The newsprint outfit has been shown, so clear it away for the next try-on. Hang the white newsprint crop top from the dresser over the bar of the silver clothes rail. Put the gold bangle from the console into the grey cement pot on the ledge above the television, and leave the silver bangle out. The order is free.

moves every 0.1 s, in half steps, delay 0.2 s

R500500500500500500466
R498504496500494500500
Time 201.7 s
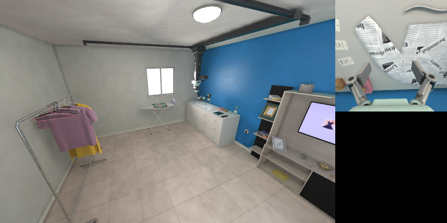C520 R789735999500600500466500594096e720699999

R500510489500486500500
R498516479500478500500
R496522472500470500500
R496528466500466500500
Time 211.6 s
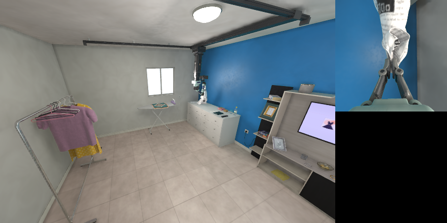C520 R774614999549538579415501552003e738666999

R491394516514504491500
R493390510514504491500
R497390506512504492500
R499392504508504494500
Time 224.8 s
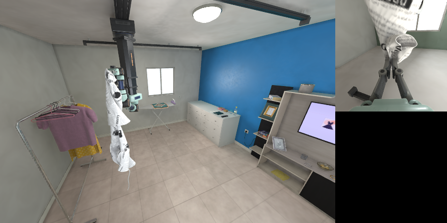C520 R382503465504500400600500504003e378579523

B559500458
B564500454
B566500453
B567500452
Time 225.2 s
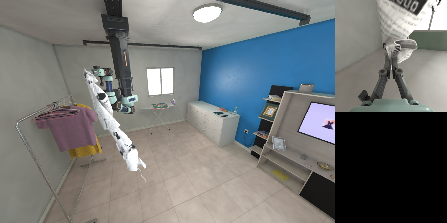C520 R353503445492500400600500492003e355579502

B566499452
B564500453
B562500455
B556500460
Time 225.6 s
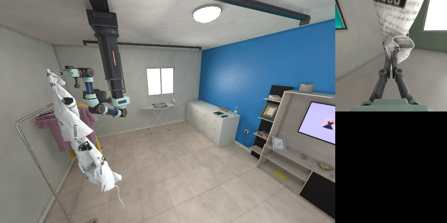C520 R315503425477500403597500477003e325580481

B552500463
B545501468
B536501474
B526501481
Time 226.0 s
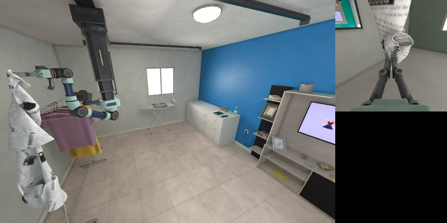C520 R281503412466500406594500466003e299579468

B516500488
B507500495
hold
hold
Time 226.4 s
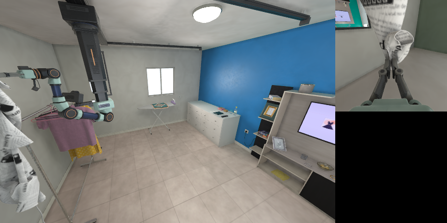C520 R266503409461500408592500461003e290579464

hold
hold
hold
R477506492500502500500
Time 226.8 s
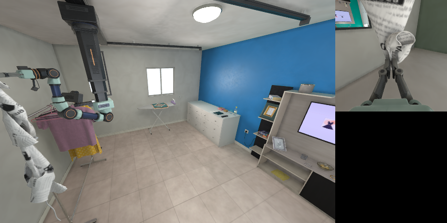C520 R267503409461500408592500461003e291579464

R451512485500506500500
R427518476500510500500
R410524471499512501500
R401526468499512501500
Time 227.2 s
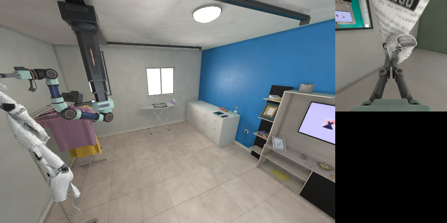C520 R260505406458500409591500458003e286581465

R401524468499512501500
R397528470500512500500
R399528474499514499500
R396528483497514500500
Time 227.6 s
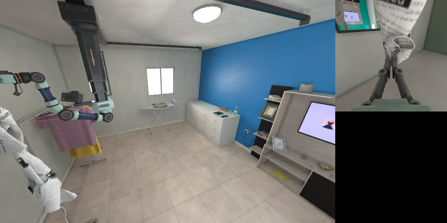C520 R238510399450500413587501450003e278583469

R398528495497514503500
R396532507497516503500
R397532516497516503500
R401530530497516503500
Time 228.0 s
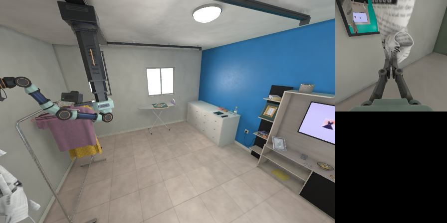C520 R215517396442500419581500442003e271585473

R405530540497516503500
R405532546497516503500
R408532551497516503500
R410530553499518501500
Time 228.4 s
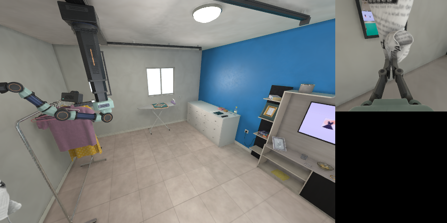C520 R193524404433498426574501433003e262589479

R409532554499518501500
R413530556497516503500
R412530560497516503500
R416526564497516503500
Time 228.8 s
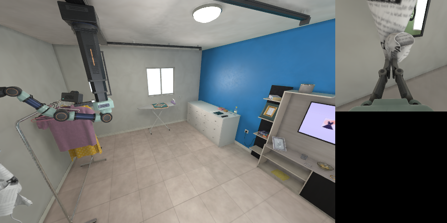C520 R173531415424496435565501424003e255592485

R422524569497516503500
R426522579499516501500
R435520584499516501500
R442514588499516501500
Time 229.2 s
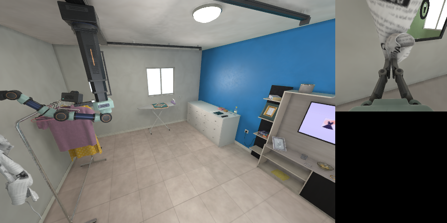C520 R155537430417494444556500417003e249595493

R447512592500516500500
R451508599500516500500
R457508602499516501500
R460506602499516501500
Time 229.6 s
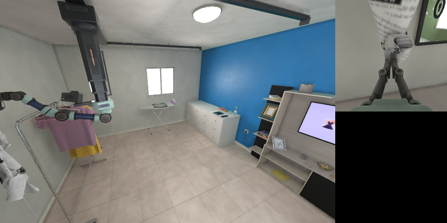C520 R142541450411493454546500411003e243598502

R460506599500514500500
R463506605500514500500
R471506604500514500500
R490508602500516500500
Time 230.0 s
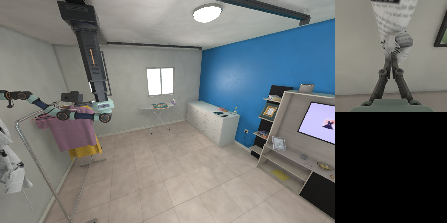C520 R133542473407493464536500407003e239601512

R511508603500516500500
R540510592499512499500
R565510580499510499500
R583510566501508499500
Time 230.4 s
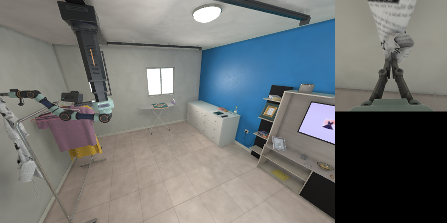C520 R133544496404493474526500403003e235611521

R592508550501506499500
R599506543500506497500
R598508539
R598510539500504497500
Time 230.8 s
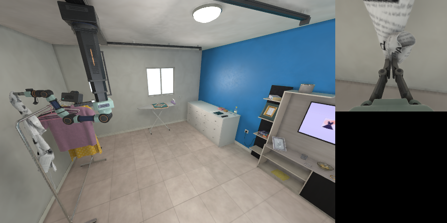C520 R152546510402494479521500402003e234623525

R598518539500504497500
R590534535501504496500
R582554532503504494500
R565576525501502493500
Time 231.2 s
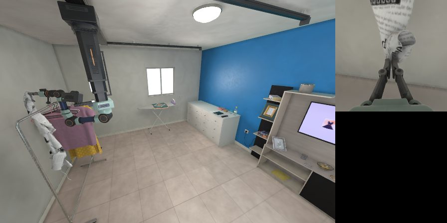C520 R174550518402495482518500402003e234630530

R544590517501502493500
R524604509501502490500
R509608503501500490500
R503610500501500490500
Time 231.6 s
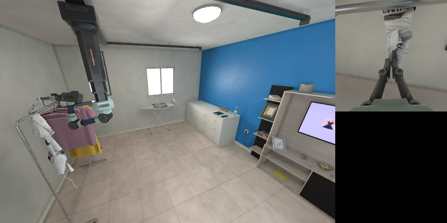C520 R187567524401500484516500401003e237646532

R500610500503500491500
R499608499503500491500
R499600499501500493500
R499574499500500494500
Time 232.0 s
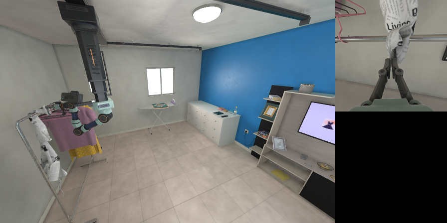C520 R187592524401506484516500401003e247667533

R500550500501500496500
R500526500
hold
hold
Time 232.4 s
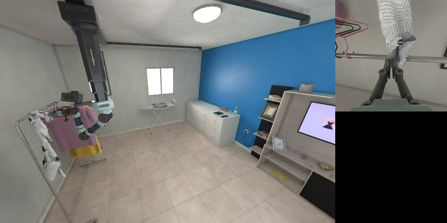C520 R187606524402510484516500401003e254677533

hold
R501502501
R501504501
R501508501e497506500
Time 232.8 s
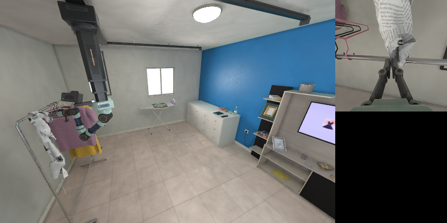C520 R187606524402510484516500401003e254677533

R501516499e497514500
R501522499e497520500
R501526501e499526501
R501534501e499532501
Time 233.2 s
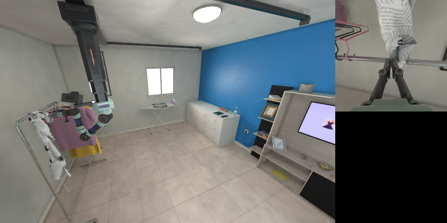C520 R187609523402510484516500401003e254680533

R501540501e500538500
R500546500e503544500
R500550500e506546500
R503556500e507552501
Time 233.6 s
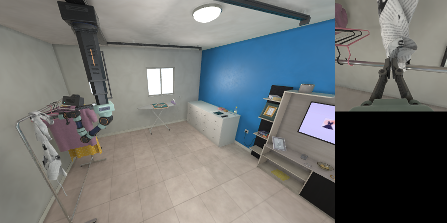C520 R187617524402510484516500401003e254688533

R503550500e503548500
R500546500e500542500
R500544500e499540501
R501546501e500542500
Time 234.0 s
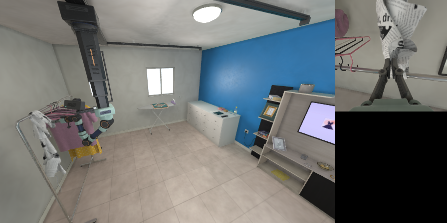C520 R187628524402510484516500401003e255699533

R501546501e500542500
R501546501e500542500
R503542500e497540500
R501544499e497540500
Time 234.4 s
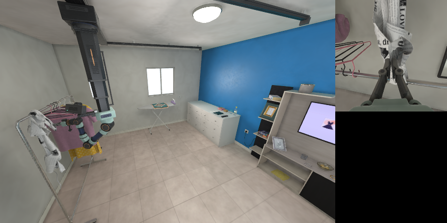C520 R187638524402510484516500401003e255709533

R500546500e500542500
R501546501e499542501
R501546501e499542501
R500546500e500544500
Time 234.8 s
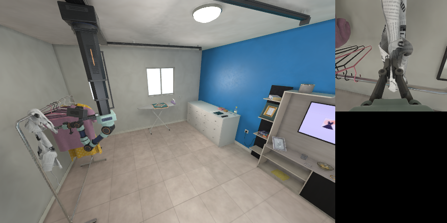C520 R187647524402510484516500401003e255718533

R500548500e503542500
R500546500e500542500
R500546500e500542500
R500542500e497540500
